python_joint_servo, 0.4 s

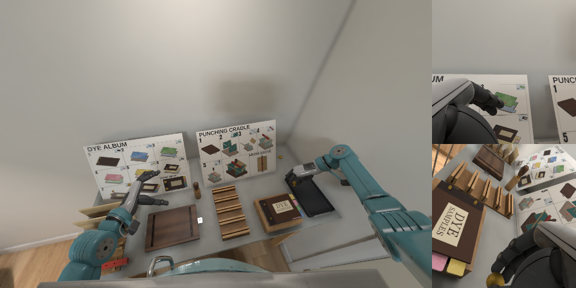R joints 28 37 -11 57 75 -86 -94, 433 -383 106, -1 0 -100, 18 98 0, 13, tips 16 33 124, 24 61 125, 7 60 125. L joints -31 12 2 132 27 -29 32, 360 192 230, 49 -60 -63, -87 -40 -31, 96, tips 15 12 123, 21 -106 124, 4 -106 125. Torso joints 507. Base. Camera 101 -2 716, 70 -2 -72, -3 -100 0
right.servo_j([0.496, 0.643, -0.200, 0.988, 1.310, -1.501, -1.645])
right.gripper.move(0.013)
right.move_thumb(0.016, 0.033, 0.124)
right.move_index(0.024, 0.061, 0.125)
right.move_middle(0.007, 0.060, 0.125)
left.servo_j([-0.542, 0.204, 0.035, 2.305, 0.477, -0.508, 0.557])
left.gripper.move(0.096)
left.move_thumb(0.015, 0.012, 0.123)
left.move_index(0.021, -0.106, 0.124)
left.move_middle(0.004, -0.106, 0.125)
torso.move(0.507)
base.move(0.000, 0.000, 0.000)

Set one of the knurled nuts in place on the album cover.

right.servo_j([0.499, 0.643, -0.201, 0.982, 1.310, -1.501, -1.648])
right.gripper.move(0.000)
right.move_thumb(0.016, 0.044, 0.121)
right.move_index(0.023, 0.056, 0.123)
right.move_middle(0.006, 0.055, 0.123)
left.servo_j([-0.542, 0.202, 0.034, 2.306, 0.475, -0.510, 0.557])
base.move(-0.002, 0.022, -0.074)
